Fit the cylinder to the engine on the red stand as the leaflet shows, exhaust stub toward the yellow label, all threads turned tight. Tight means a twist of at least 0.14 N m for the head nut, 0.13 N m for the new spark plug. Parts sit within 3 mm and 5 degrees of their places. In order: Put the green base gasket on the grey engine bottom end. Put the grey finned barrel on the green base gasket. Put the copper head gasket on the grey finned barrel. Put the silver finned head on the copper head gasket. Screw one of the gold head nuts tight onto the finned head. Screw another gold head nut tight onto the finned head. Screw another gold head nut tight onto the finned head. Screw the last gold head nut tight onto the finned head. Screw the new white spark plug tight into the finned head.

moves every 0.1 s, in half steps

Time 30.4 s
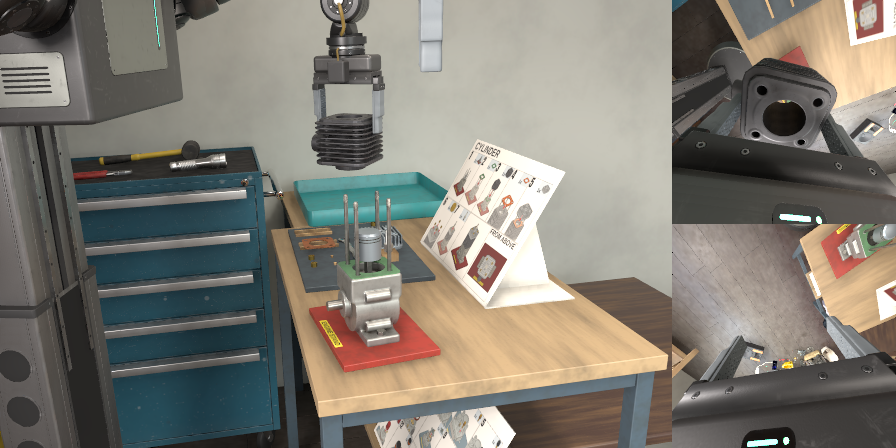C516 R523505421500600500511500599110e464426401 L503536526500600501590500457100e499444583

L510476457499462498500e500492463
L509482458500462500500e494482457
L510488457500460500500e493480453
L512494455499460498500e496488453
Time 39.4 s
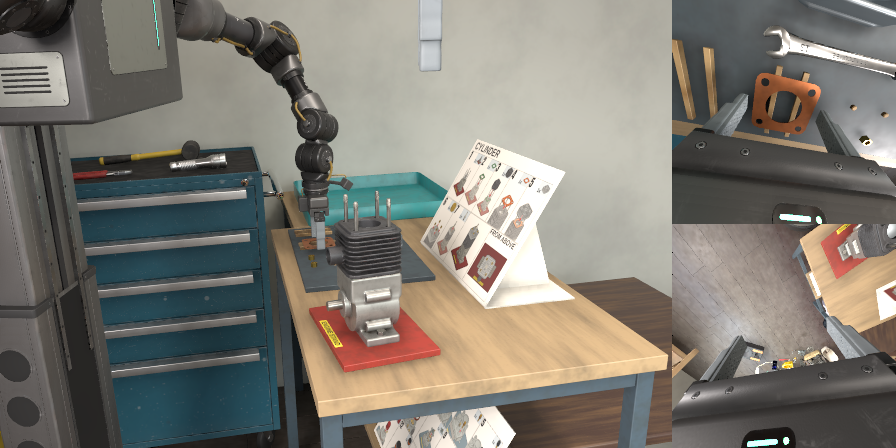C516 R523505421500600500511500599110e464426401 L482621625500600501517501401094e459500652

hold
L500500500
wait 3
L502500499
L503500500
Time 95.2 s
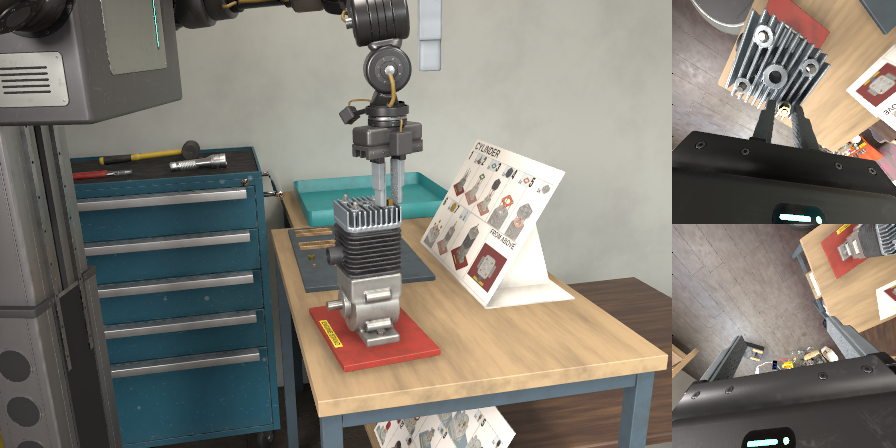C516 R522505421500600500511500599110e464426401 L518564501500600500577500563023e503471555

L500500500500434500500
L500500500500474500500
hold
hold
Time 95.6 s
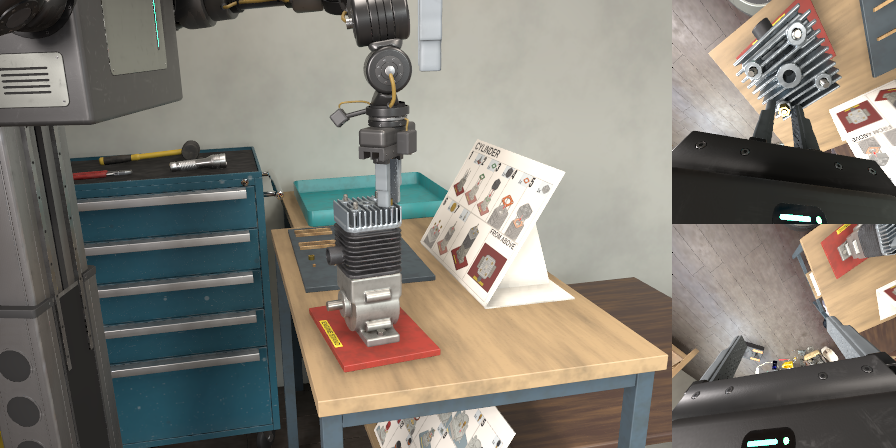C516 R523505421500600500511500599110e464426401 L518564501500600500555499583023e503471555

hold
hold
L500500500500500500486
hold
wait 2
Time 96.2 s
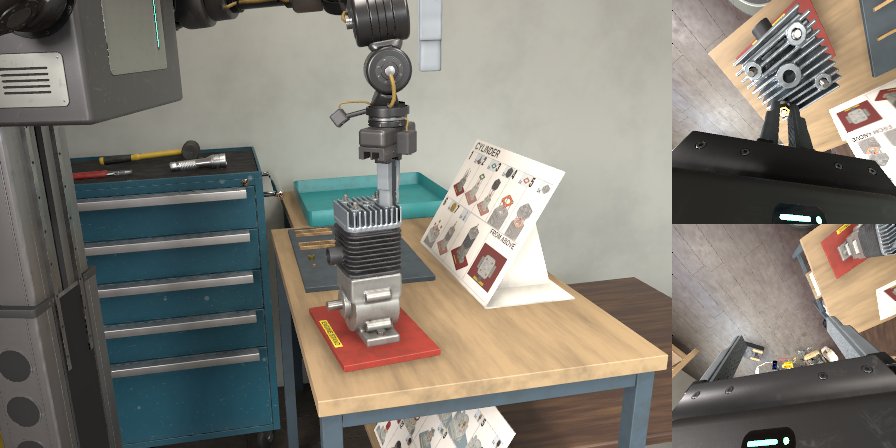C516 R523505421500600500511500599110e464426401 L518564501500600500555499583012e503471555

hold
hold
L498500501500522500496
L498500501500562500500
L498500501500592500500e496472493
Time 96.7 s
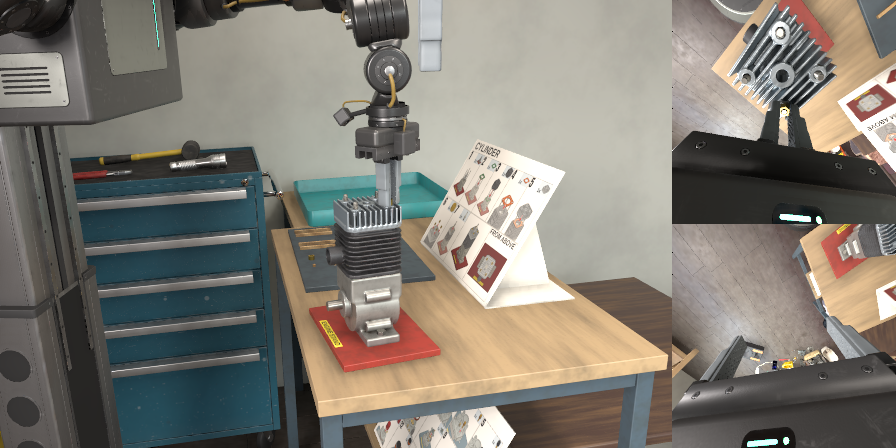C516 R523505421500600500511500599110e464426401 L518564501500600500570500571012e503470555

L498500501500604500500
L498500501500604500500
L498500501500606500500
L501500502502606499500
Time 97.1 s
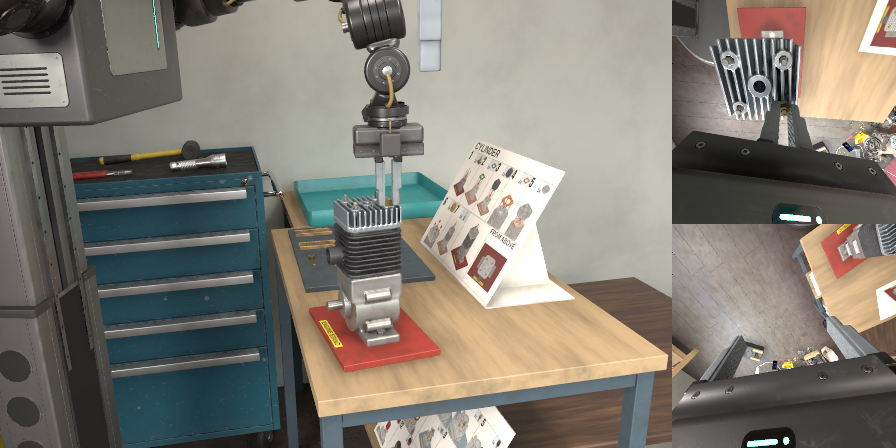C516 R523505421500600500511500599110e464426401 L517564501500600500600500495012e503465553

L501500502502604499500e491470481
L501500502502604499500
L501500502502604499500
L501500502502604499500e496488493
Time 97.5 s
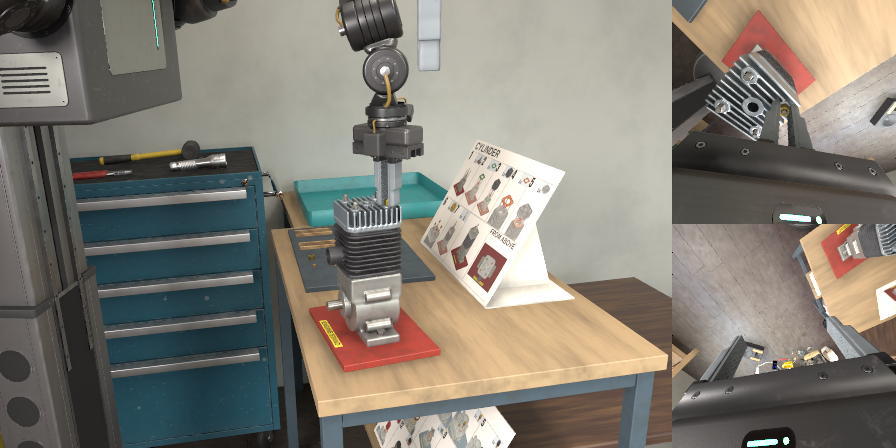C516 R522505421500600500511500599110e464426401 L517564501500600500569500428012e501459550

L501500502500604500500
L501500502500604500500e499498496
L501500502502604499500e500502500
L503500500500602500500
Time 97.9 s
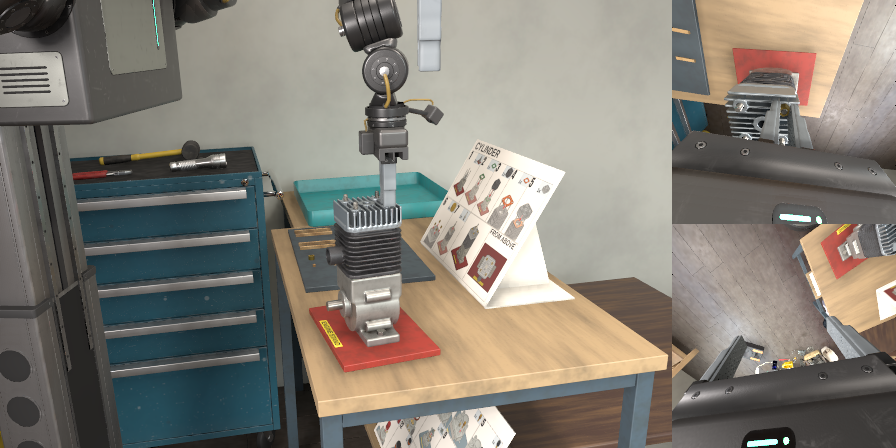C516 R522505421500600500511500599110e464426401 L517564501500600500502500400012e501459550

L503500500500604500500e500502500
L503500500500604500500
L502500499500604500500e501504502
L502500499500604500500e501504502
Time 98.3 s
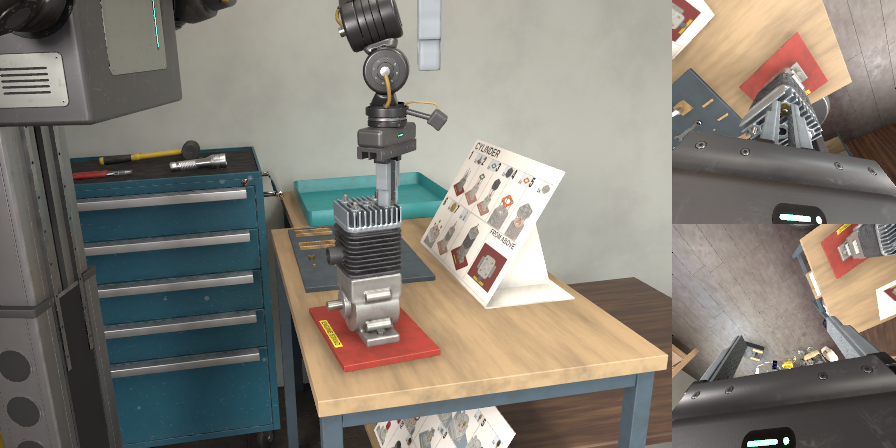C516 R522505421500600500511500599110e464426401 L517564501500600500433500425012e501458549

L502500499500604500500e500500500
L502500499499582498500
L502500499499544498500
hold
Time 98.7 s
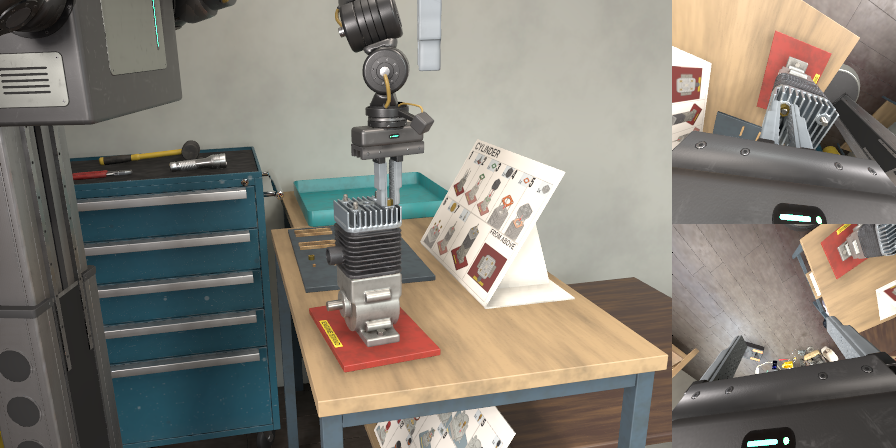C516 R522505421500600500511500599110e464426401 L517564501500600500407500463012e500458549

L502500499500502500500
hold
hold
L502500499500524500500e504510507
L502500499500550500500
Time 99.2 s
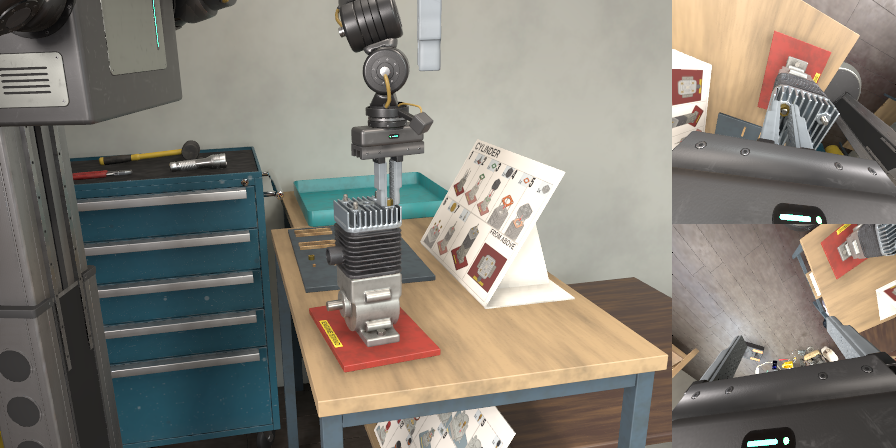C516 R522505421500600500511500599110e464426401 L517564501500600500405500469012e501458549

L502500499500562500500
L502500499500562500500e501502502
L500500497500562500500
L500500497500564500500
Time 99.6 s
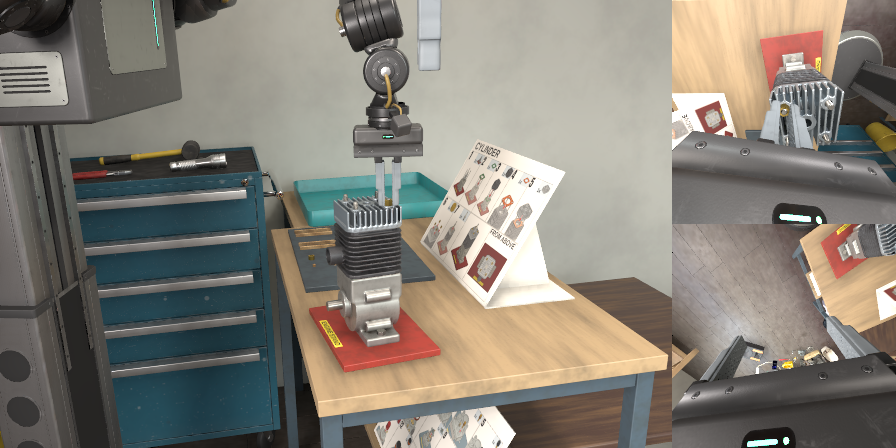C516 R522505421500600500511500599110e464426401 L518564501500600501401500512012e501459549

L500500497500566500500e500502500
L499500498500564500500
L499500498500564500500
L500500500500562500500e501502504
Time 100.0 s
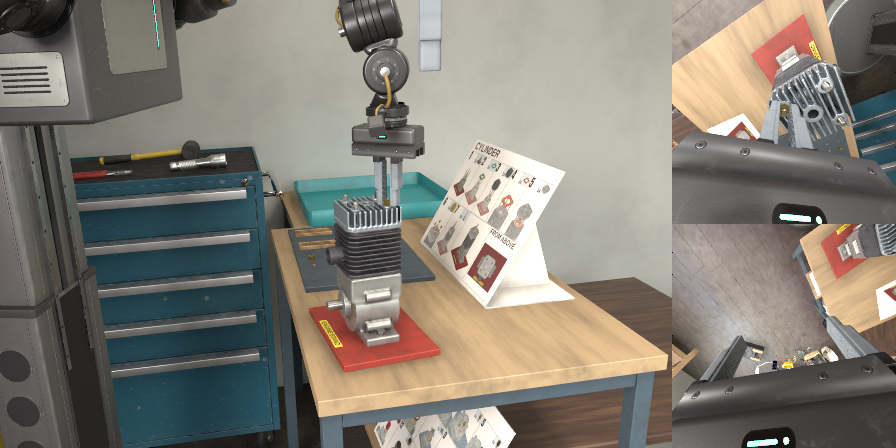C516 R523505421500600500511500599110e464426401 L518564501500600501416500554013e500458549

L500500500500540500500
L500500500498516501504
hold
L500500500500502500500
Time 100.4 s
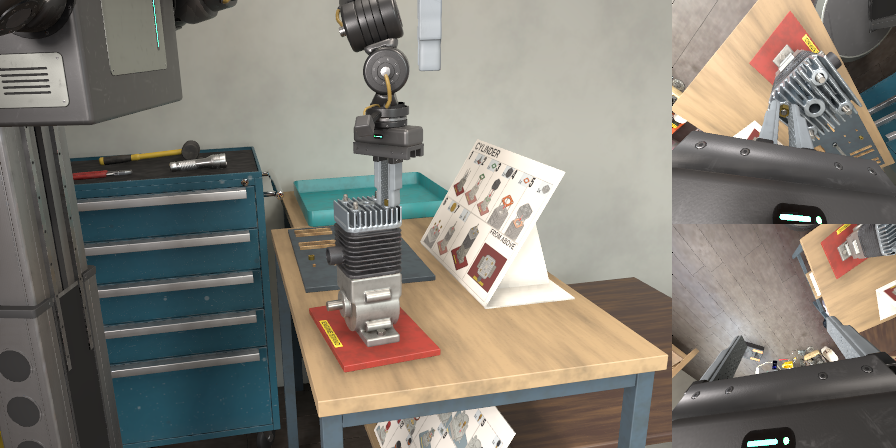C516 R523505421500600500511500599110e464426401 L517564501500600500426500567013e501459550

hold
hold
hold
L500500500500500500510
hold
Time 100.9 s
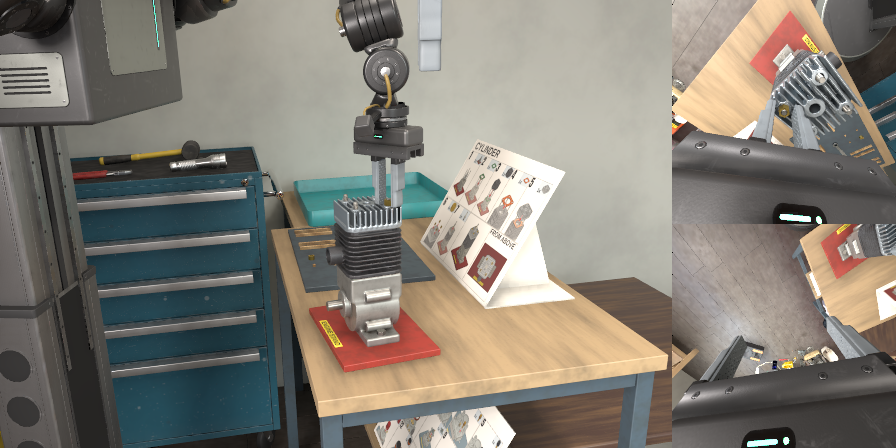C516 R523505421500600500511500599110e464426401 L518564501500600500426500567023e501459549

hold
hold
L500486503500498500500
L497464505500494500500
L493448517499484498500
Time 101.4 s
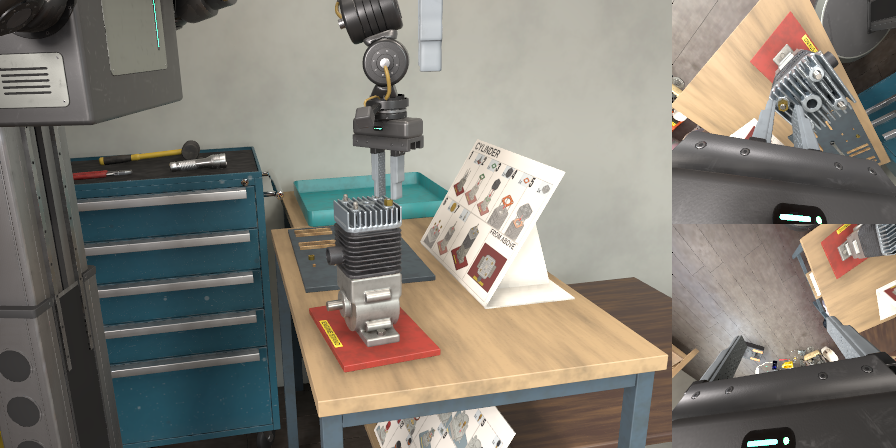C516 R523505421500600500511500599110e464426401 L517559502500600500424500565023e500456551

L486446536500472500500
L481454554500462500500
L476468564500460500500
L474484568500460500500
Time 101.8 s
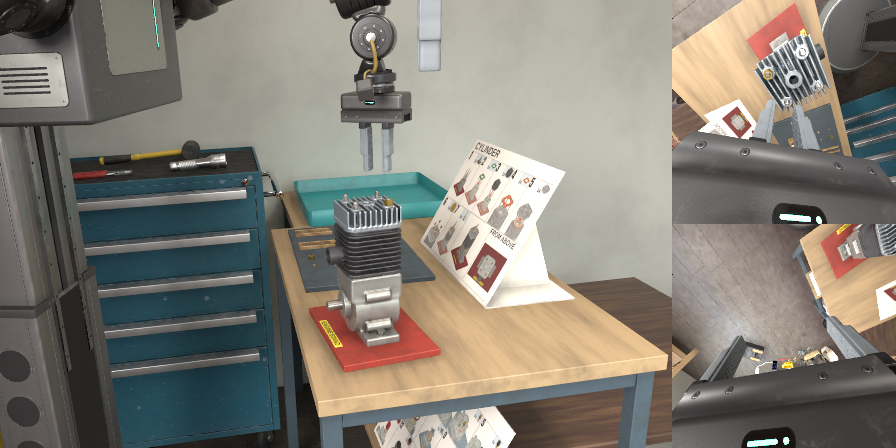C516 R522505421500600500511500599110e464426401 L513551513501600500410501543023e501450563

L473498569501460502500
L474508570501460502500
L473516569500460500500
L474522568500460500500
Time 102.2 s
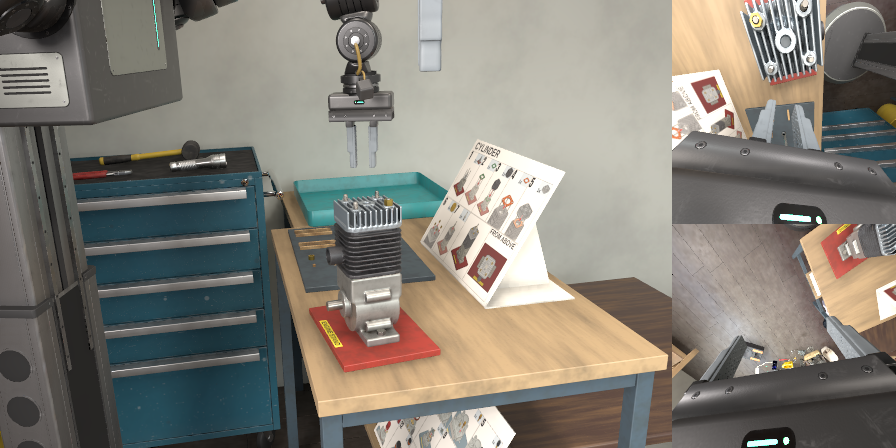C516 R523505421500600500511500599110e464426401 L507553527501600500401501515023e502450577

L474528568500460500500
L474530568500460500500
L474532565500460500500
L474534562501460502500
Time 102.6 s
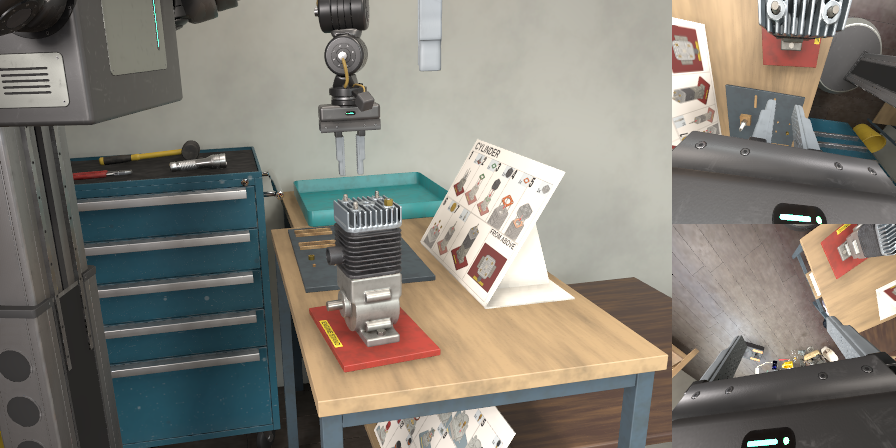C516 R523505421500600500511500599110e464426401 L502559541501600500401501486023e502456590

L476536561501460502500
L476538561500460500500e492526552
L477540562500460500500
L476540561500460500500
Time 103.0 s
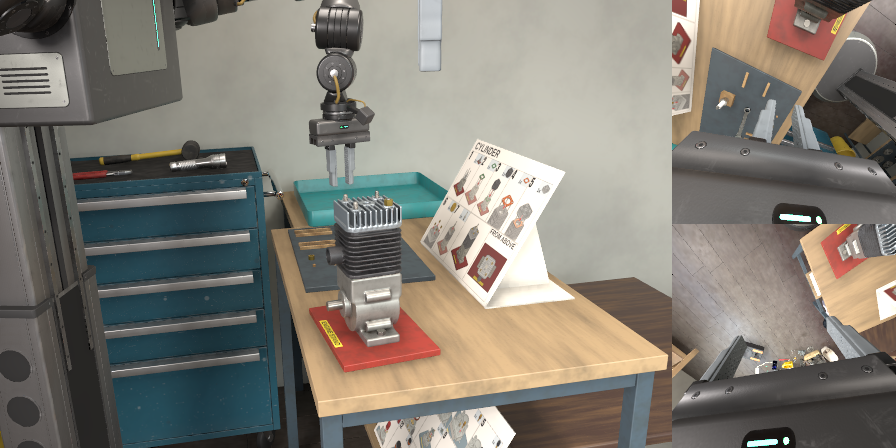C516 R523505421500600500511500599110e464426401 L497567553500600501409500458023e500462601

L476540561500460500500e484546564
L476540561500460500500e478556572
L476542561500460500500e474554568
Re500504500 L477544559500460500500e473542560
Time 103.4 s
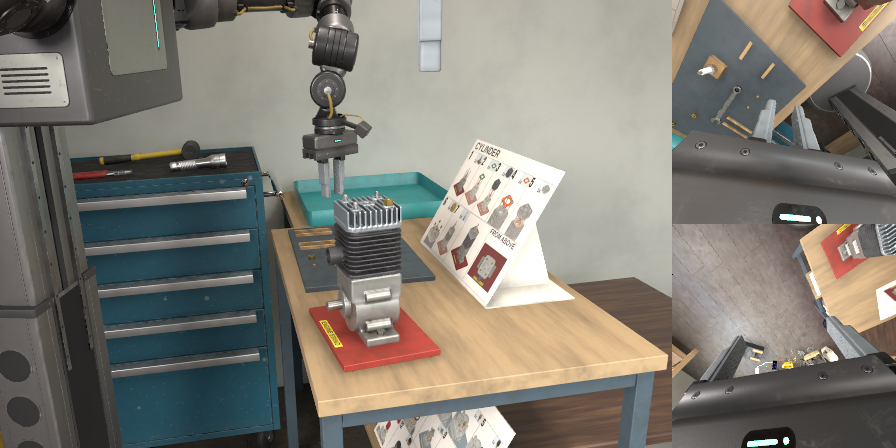C516 R523505421500600500511500599110e464426401 L492576566500600500425500434023e496472615

L478542557500460500500e469546562
L478542557500460500500e461552565
L478546557500460500500
L479546558500462500500
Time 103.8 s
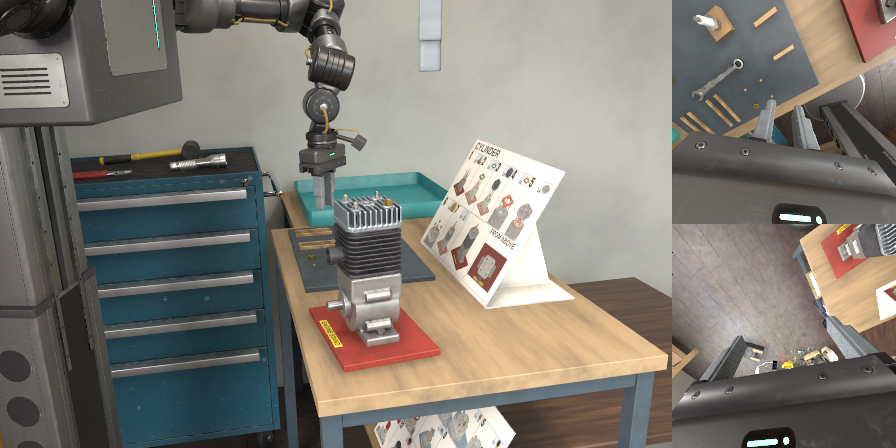C516 R523505421500600500511500599110e464426401 L488585578500600500447500415023e488482628

L478548557500460500500
L479548555500460497500
L479548552500460497500
L479550552500460500500
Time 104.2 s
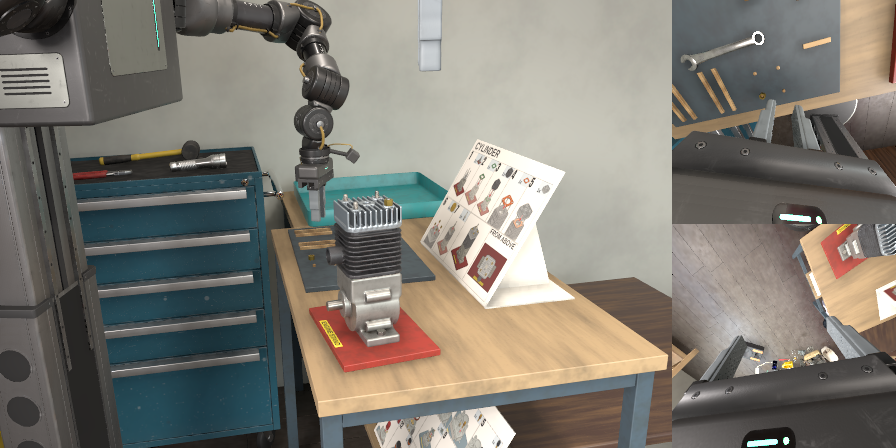C516 R523505421500600500511500599110e464426401 L484594588501600500470500405023e479489637

L481554551500460500500e452538539
L483556547500460500500e452542534
L481560543500460500500e461536526
L486558533499464498500
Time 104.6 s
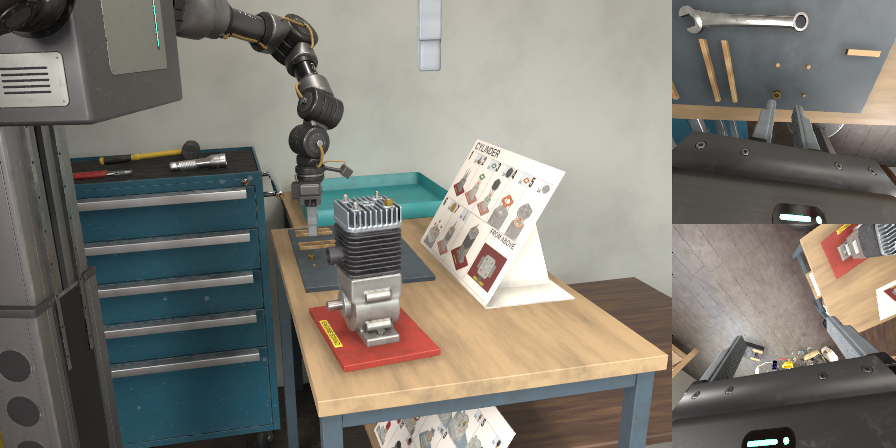C516 R522505421500600500511500599110e464426401 L480608599500600500502500400023e471496644

L493554522499468498500
L496538511500478500500
L498518504500490500500
hold
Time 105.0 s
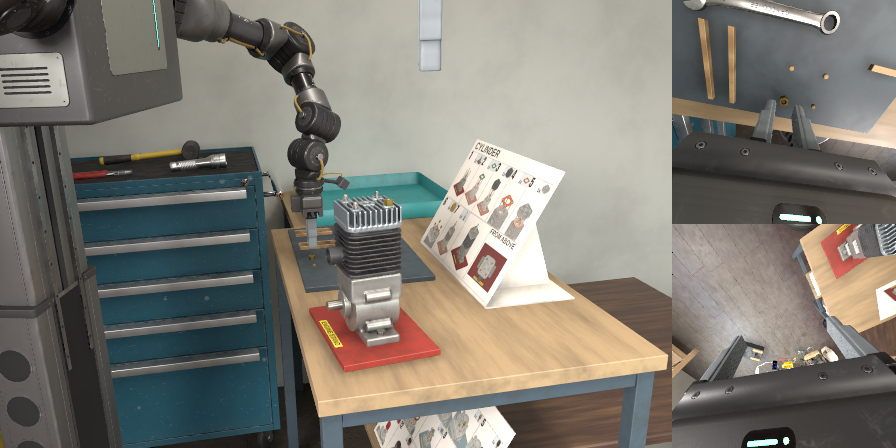C516 R523505421500600500511500599110e464426401 L479614601500600500515500401023e468501644

hold
hold
L496518498500496500500
L495534497500494500500
L495542497500494500500
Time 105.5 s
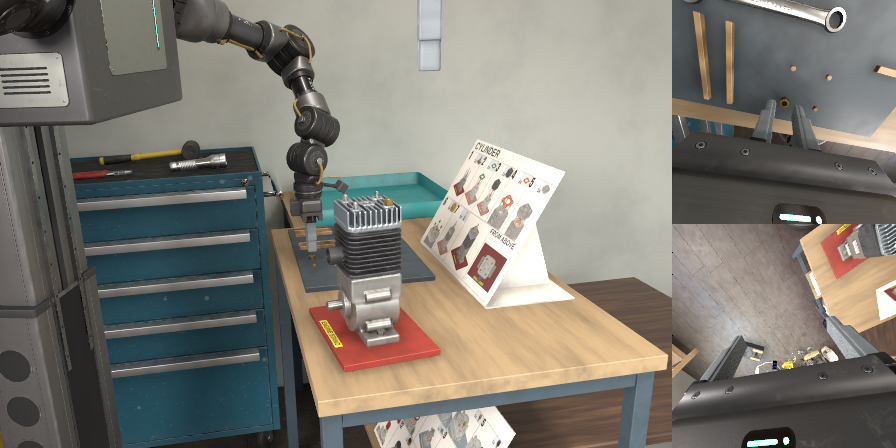C516 R522505421500600500511500599110e464426401 L478617601500600500517500401023e468503644

L499534498
L500520500
hold
hold
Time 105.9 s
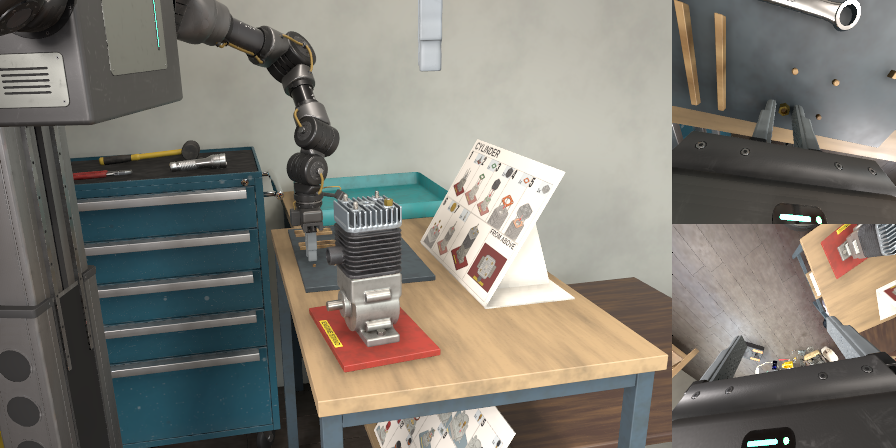C516 R523505421500600500511500599110e464426401 L478623601500600500519500402023e469506642

L499500498
L500500500500500500496
hold
hold
L500500500500500500496
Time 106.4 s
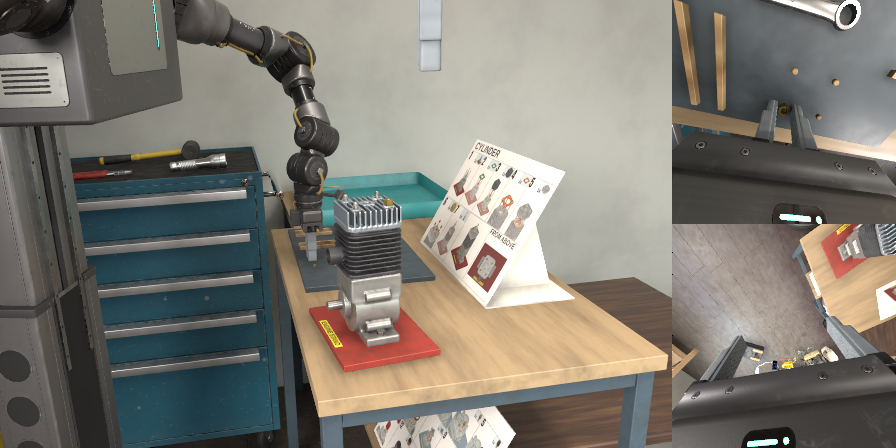C516 R523505421500600500511500599110e464426401 L478623601500600500519500402019e469506642

hold
L500500500500500500496
hold
L500500500500500500497
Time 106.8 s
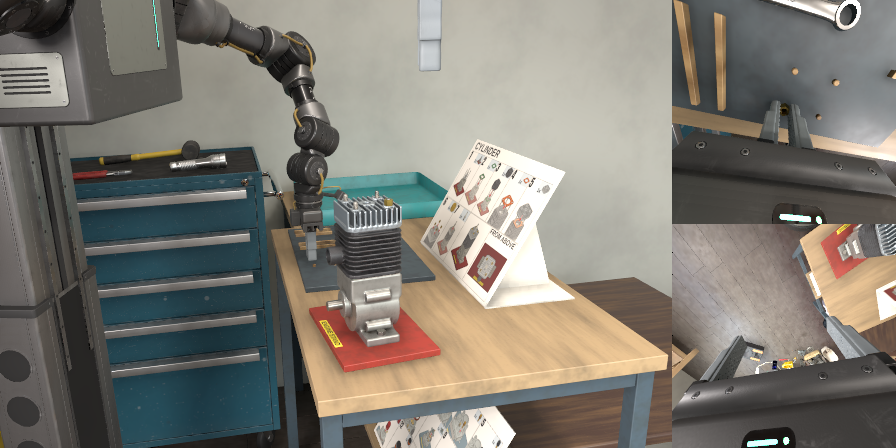C516 R523505421500600500511500599110e464426401 L478623601500600500519500402013e469506642

hold
L500500500500500500497
L500496500
L500476497502496499500
L500452494502490499500
L504432483500478500500e505464509
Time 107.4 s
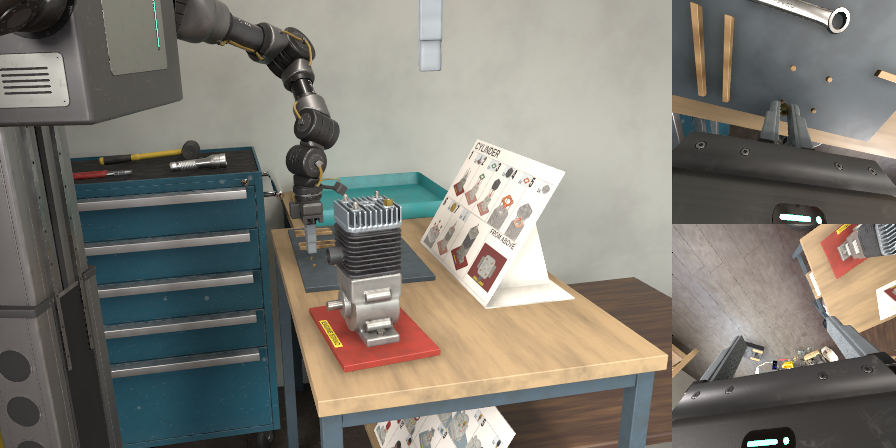C516 R523505421500600500511500599110e464426401 L478616600501600501524500403012e468504643

L506424471500466500500e516462500
L509424458500460500500e525466489
L511430451500460500500
L512432447500460503500
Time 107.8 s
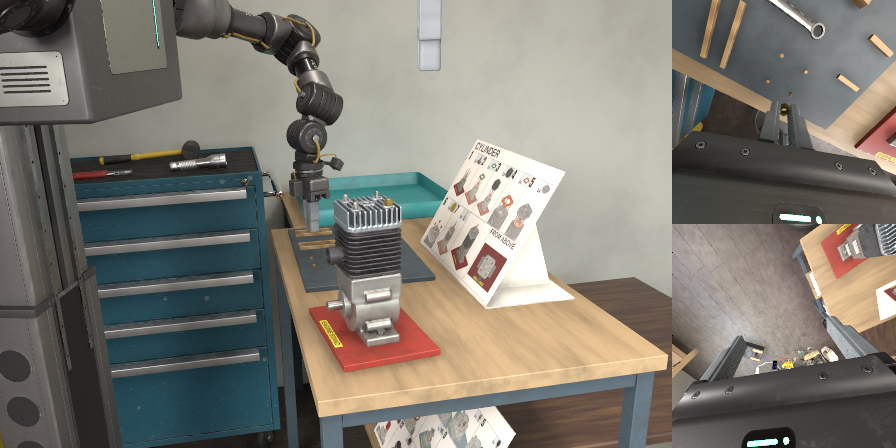C516 R523505421500600500511500599110e464426401 L480601591501600500549500413012e472497642

L512434444500460503500
L513436441500460500500
L513438441500460500500
L514440440501460502500
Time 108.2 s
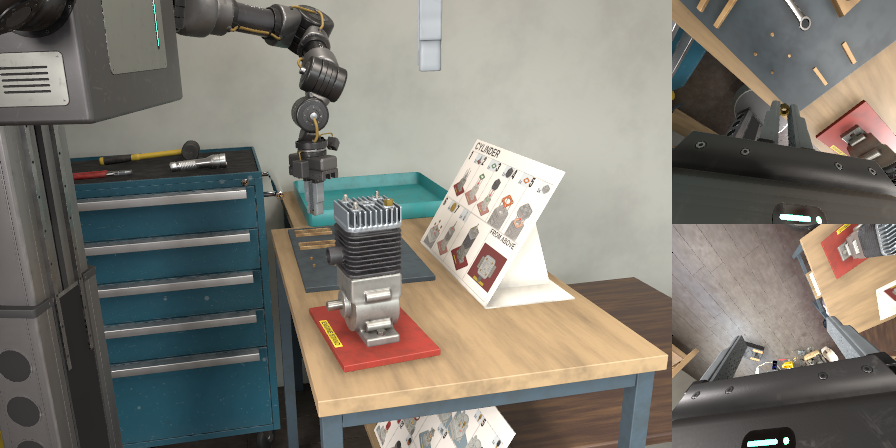C516 R523505421500600500511500599110e464426401 L483587579501600500572500431012e481492635

L514440437501460502500e554464440
L513442436500460500500e551458437
L514442437500460500500e547450435
L513442436500460500500e546440431
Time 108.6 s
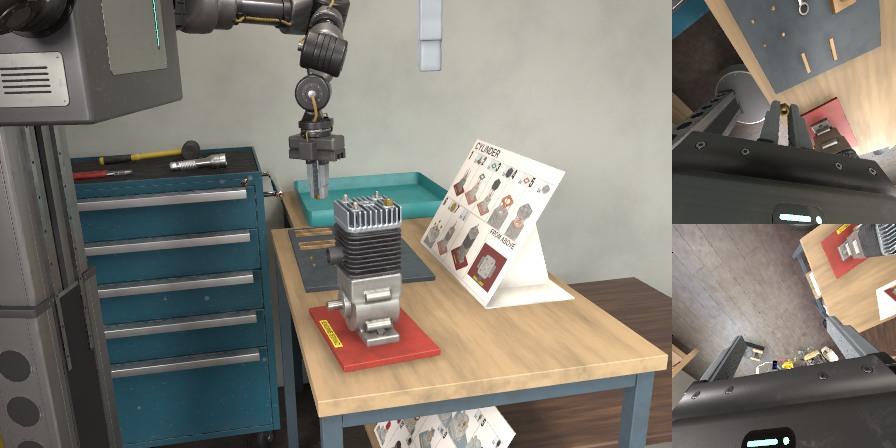C516 R523505421500600500511500599110e464426401 L486575566501600500589499454012e492483622

L513444436500460500500e540442431
Re500498500 L515446434498460501500e533442429
L516448433498460501500e527434431
L515448432500460500500e524438427
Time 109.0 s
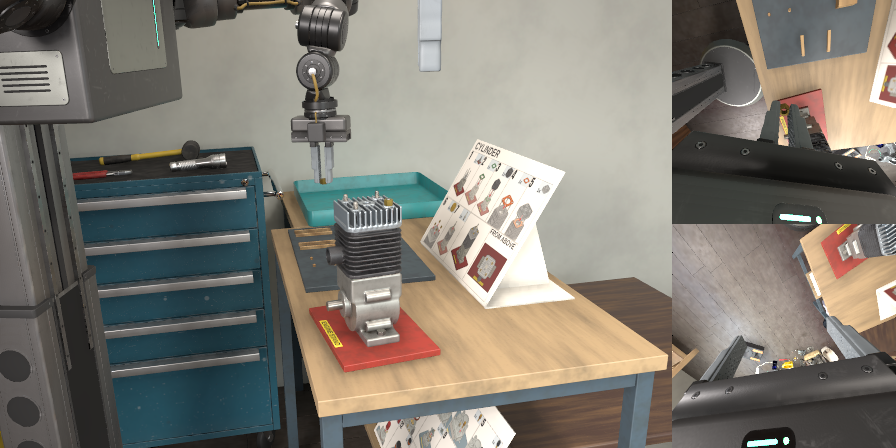C516 R523505421500600500511500599110e464426401 L489564552501600500598499481012e499470608

L515448429500460500500e518448426
L515452429501460502500
L518454426498458501500
L516462427498460501500
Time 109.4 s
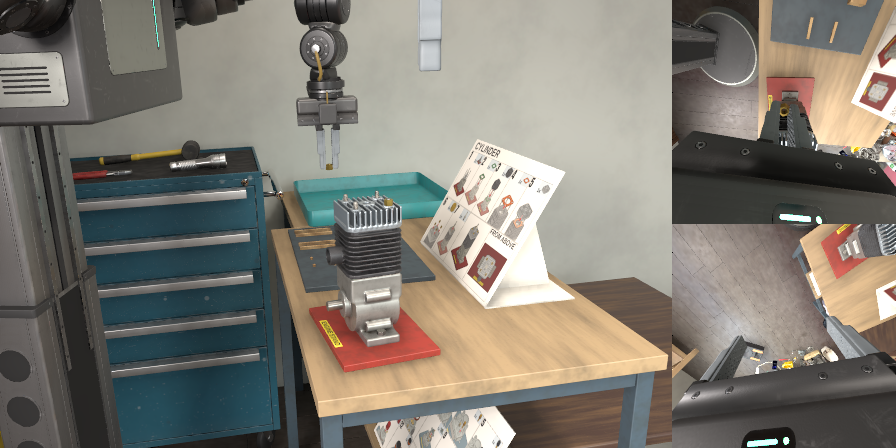C516 R523505421500600500511500599110e464426401 L493554537500600500599500511012e502461593

L517466425500460500500e505462427
L518476420500462500500e502460416
L520488416499460498500e500476418
L517510419499460498500
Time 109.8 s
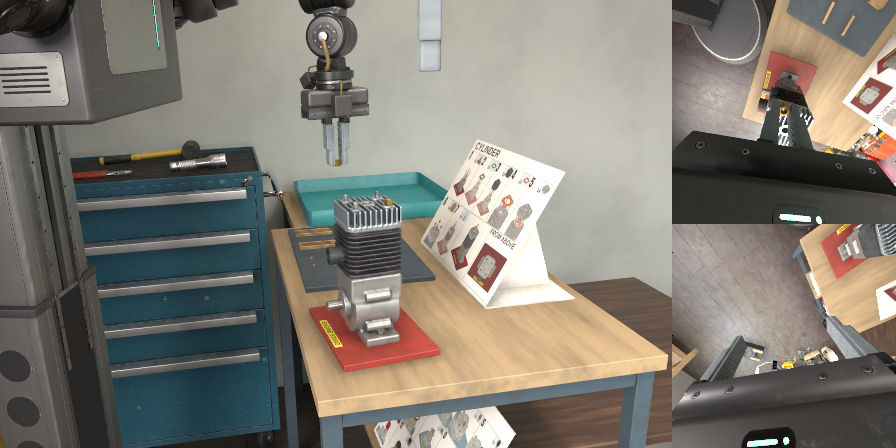C516 R522505421500600500511500599110e464426401 L497550521500600500592499538012e503454577

L516528427500462500500
L512540447500470500500
L509542468499476498500
L502526487
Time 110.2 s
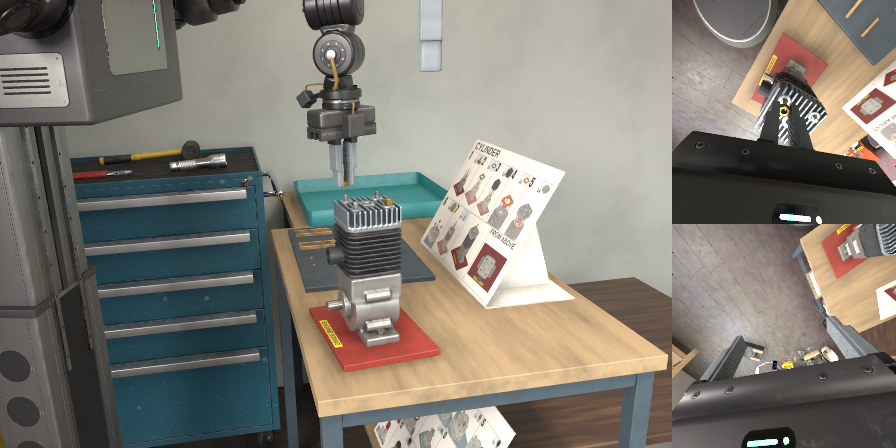C516 R523505421500600500511500599110e464426401 L499557511500600501583499555012e504461565

L500510497
L498500501498500501500
hold
L500500500500500500500
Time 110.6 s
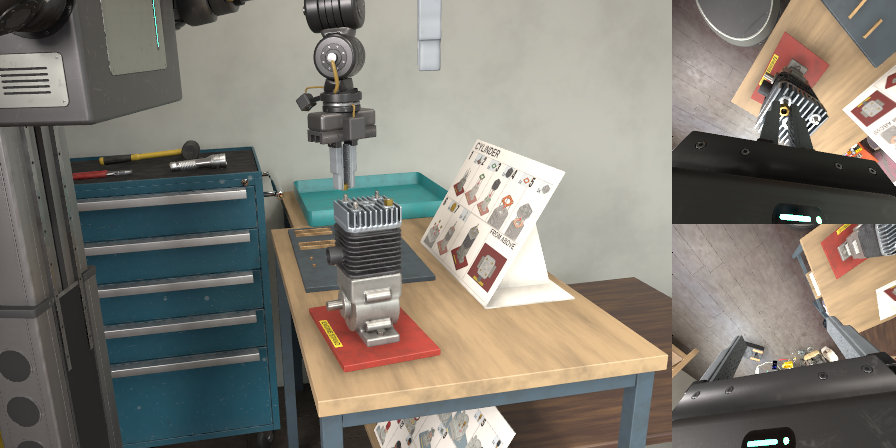C516 R522505421500600500511500599110e464426401 L499558511500600500582500557012e504463565

hold
L500500500500490500500
L500502500500480500500
L501504502500472500500
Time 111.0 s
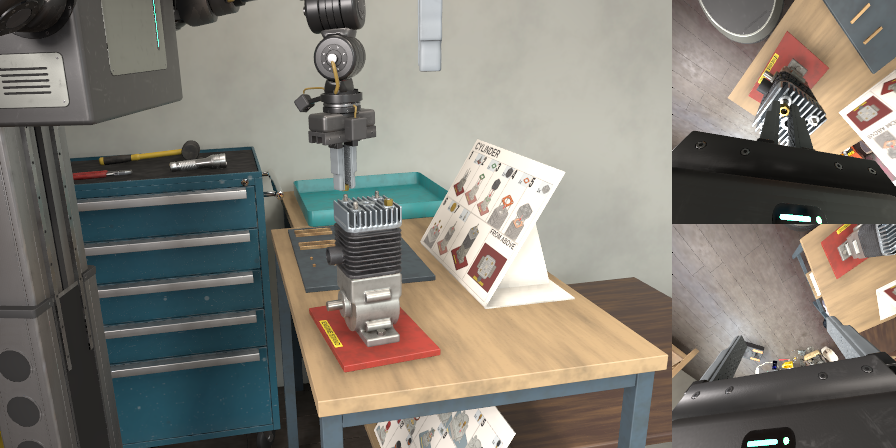C516 R523505421500600500511500599110e464426401 L499559511500600500576500564012e504463565

L501504502499470498500
L501504502499472498500
L501506502500478500500
L501510502e500502497
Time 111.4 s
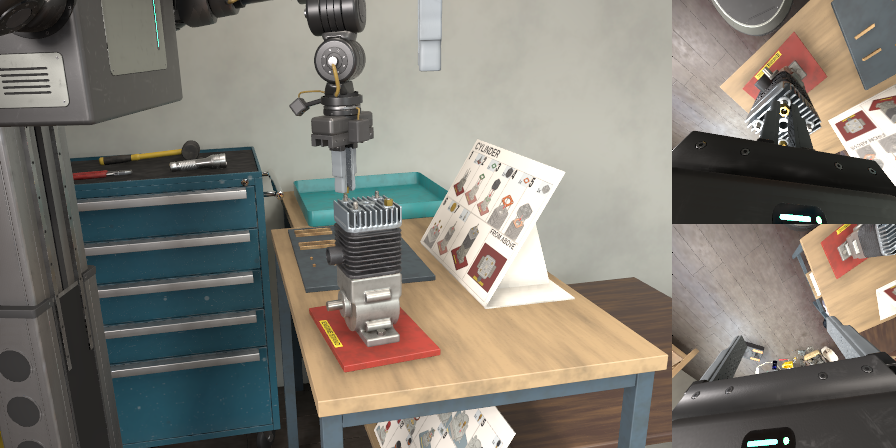C516 R523505421500600500511500599110e464426401 L500560511500600500564500577012e504465566

L500512500500496500500
L500512500
L499512498500506500500
L500508500500544500500
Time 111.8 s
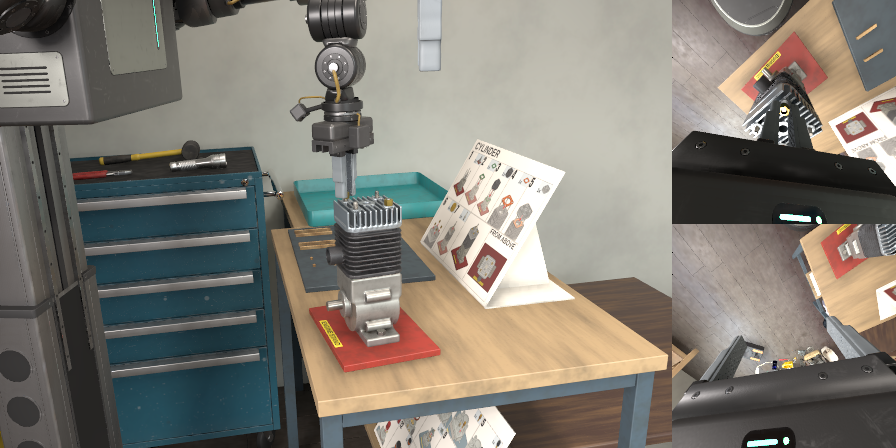C516 R522505421500600500511500599110e464426401 L500562511500600500566500575012e505466565

L500504500500582500500
L500504500500604500500e496484490
L500504500502610499500
L500504500502610499500
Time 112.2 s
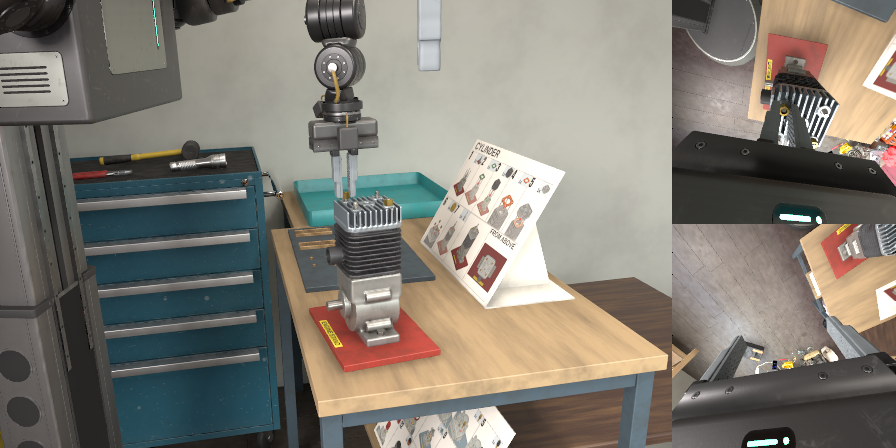C516 R522505421500600500511500599110e464426401 L500562511501600500598499521012e504463564

L500504500500608500500e495482488
L500504500501610502500
L500504500500610500500
L500504500500608500500e495482488
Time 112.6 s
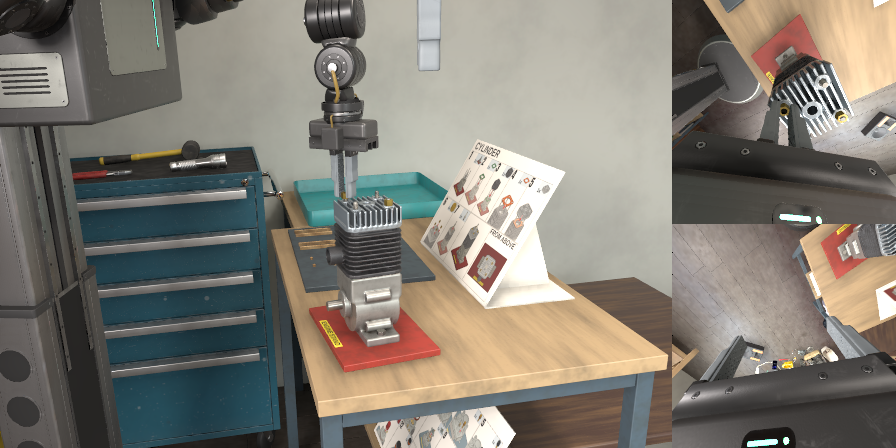C516 R522505421500600500511500599110e464426401 L499562511500600500580500439012e503459562

L500504500502610499500
L502504499502610499500
L502504499500608500500e494480487
L502504499500610500500
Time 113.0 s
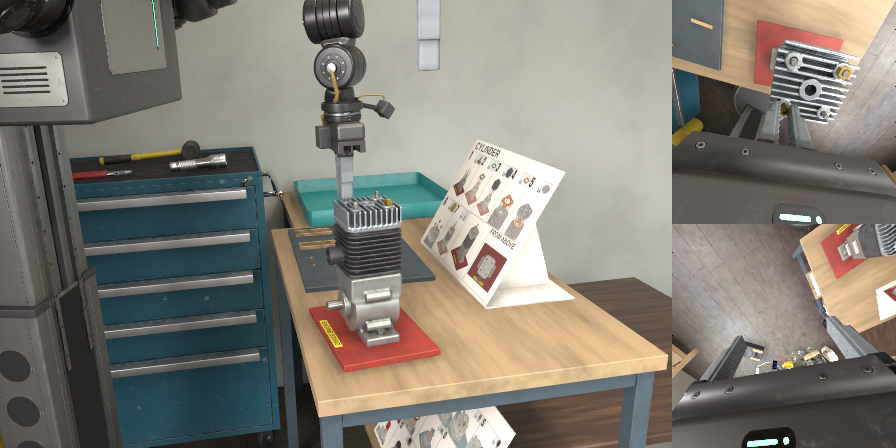C516 R522505421500600500511500599110e464426401 L499562511500600500515500401012e502455560

L502504499500610500500
L502504499500610500500
L502504499500610500500
L502504499502608499500e498494494
